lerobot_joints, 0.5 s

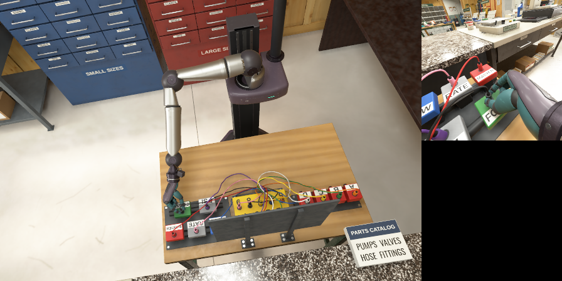R joints 84 89 54 77 1 -2 -24, 568 -415 90, 57 37 -73, 58 -82 4, 2, tips 17 35 124, 17 59 126, 7 45 63, -10 43 56, -22 42 51. Torso joints 855. Base. Camera 1012 -174 1408, -51 -4 -86, 12 99 -12
{"j1.pos": 84.4, "j2.pos": 88.9, "j3.pos": 53.9, "j4.pos": 76.7, "j5.pos": 1.5, "j6.pos": -1.9, "j7.pos": -24.3, "grip.pos": 2, "thumb_x.pos": 16.7, "thumb_y.pos": 34.8, "thumb_z.pos": 124.3, "index_x.pos": 16.7, "index_y.pos": 58.7, "index_z.pos": 126.3, "middle_x.pos": 6.9, "middle_y.pos": 44.6, "middle_z.pos": 63.2, "ring_x.pos": -9.7, "ring_y.pos": 42.8, "ring_z.pos": 56.2, "little_x.pos": -21.7, "little_y.pos": 42.1, "little_z.pos": 51.0, "t1.pos": 855.5, "forward.pos": 0.0, "left.pos": 0.0, "turn_left.pos": 0.0}

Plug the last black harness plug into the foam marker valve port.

{"j1.pos": 84.3, "j2.pos": 87.6, "j3.pos": 53.1, "j4.pos": 77.5, "j5.pos": 2.1, "j6.pos": -1.9, "j7.pos": -23.7, "grip.pos": 10, "thumb_x.pos": 16.1, "thumb_y.pos": 27.4, "thumb_z.pos": 124.4, "index_x.pos": 15.8, "index_y.pos": 66.9, "index_z.pos": 126.2, "middle_x.pos": 6.8, "middle_y.pos": 44.6, "middle_z.pos": 64.1, "ring_x.pos": -9.9, "ring_y.pos": 43.2, "ring_z.pos": 56.5, "little_x.pos": -21.2, "little_y.pos": 41.7, "little_z.pos": 51.2, "t1.pos": 855.0, "forward.pos": -0.1, "left.pos": -0.1, "turn_left.pos": 0.0}
